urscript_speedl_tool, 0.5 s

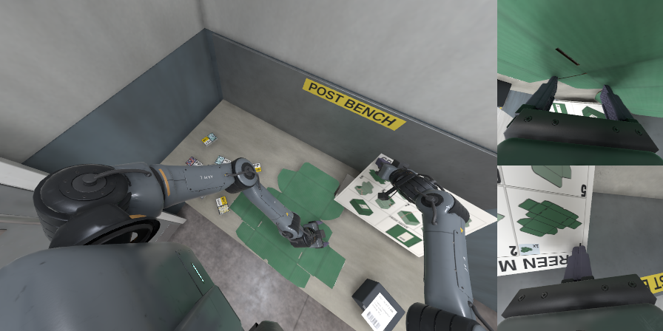R 544 615 286, 18 64 75, -97 0 24, 0. L 352 849 23, 70 70 10, -14 0 99, 81. Base. Camera 869, 0 92 40, 100 0 0

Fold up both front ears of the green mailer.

speedl(in_tool([0.023, 0.001, -0.005, 0.00, 0.00, 0.00]), a=5) # right
rq_move(241) # right
speedl(in_tool([0.000, 0.000, 0.000, 0.00, 0.00, 0.00]), a=5) # left
rq_move(38) # left
set_base([0.001, 0.000, 0.001])
